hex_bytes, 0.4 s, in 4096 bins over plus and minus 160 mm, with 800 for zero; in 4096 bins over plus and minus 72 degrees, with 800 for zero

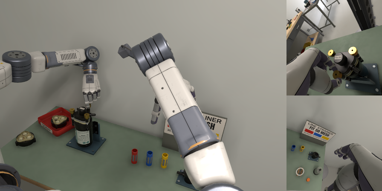R 92 402 592, 0 100 0, 67 0 74, 96, tips 15 -12 123, 21 106 124, 4 106 125, -13 107 122, -28 104 102. L -209 668 1005, 2 100 0, -16 0 99, 8, tips 15 -31 124, 16 -62 125, 6 -45 63, -10 -43 56, -22 -42 51. Camera 875, 3 52 86, 100 -6 0

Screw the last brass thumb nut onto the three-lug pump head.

7FF8008008008008000008008008008008008008008008008008008008008008007F97FC7CF7FF8064F0E1F7EC88E81C7E876F81D800800800800800800800800800
